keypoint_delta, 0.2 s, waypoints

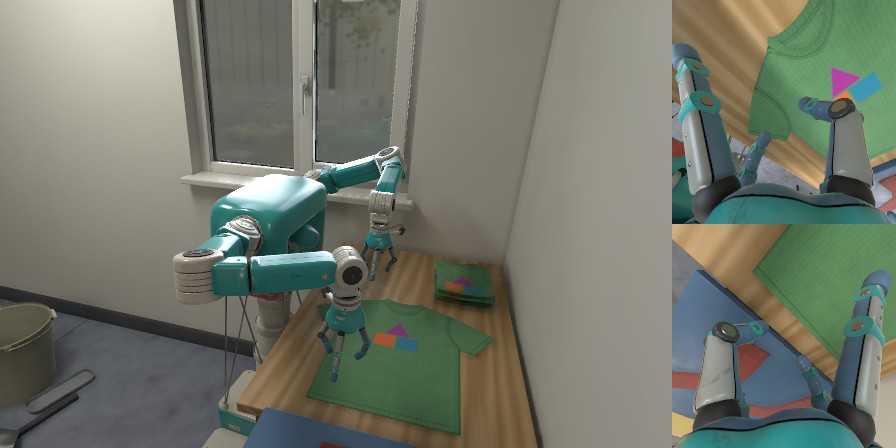R 34 597 710, 0 100 0, 97 0 -25, 48, tips 0 -31 123, 92 0 112, 0 30 123, -92 0 112. L 147 597 1112, 0 100 1, 97 0 -26, 47, tips 0 30 123, 94 0 110, 0 -30 123, -94 0 110. Base. Camera 1560, 1 38 93, 100 -3 0

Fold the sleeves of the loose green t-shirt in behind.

R499499501495500501504500498t500500500i504500496m500500500r496500496 L499499501504501498495501501t500500500i502500498m500499500r498500498 B500500500
